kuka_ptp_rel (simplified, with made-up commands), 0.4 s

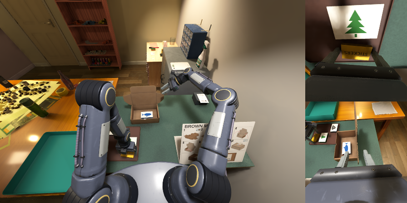R joints 23 60 37 50 -2 75 -92, 644 -154 237, 4 76 -65, 100 -3 2, 45. L joints -30 54 -22 131 -7 10 9, 278 140 19, -14 4 -99, -22 -98 0, 103. Torso joints 519. Base. Head -6 48. Camera 52 -9 781, 66 -7 -74, -10 -99 0

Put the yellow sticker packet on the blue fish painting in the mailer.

L: PTP_REL {A1 -0.15, A2 -0.10, A3 0.01, A4 0.00, A5 0.05, A6 0.18, A7 0.07}
L: GRIP(96.0)
